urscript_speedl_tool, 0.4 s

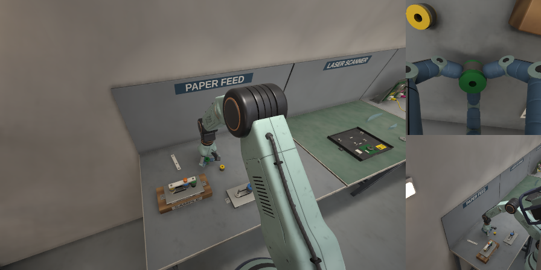R 20 663 518, 0 100 1, -100 0 -4, 27, tips 0 -22 131, 19 10 130, -17 10 130. Base. Camera 1571, 0 67 74, 100 0 0

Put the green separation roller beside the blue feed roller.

speedl(in_tool([0.120, -0.179, -0.069, 0.01, 0.00, -0.25]), a=5)
rq_move(234)
set_thumb([0.000, -0.005, 0.007])
set_index([0.007, 0.005, 0.010])
set_middle([-0.008, 0.002, 0.010])
set_base([0.000, 0.000, 0.000])
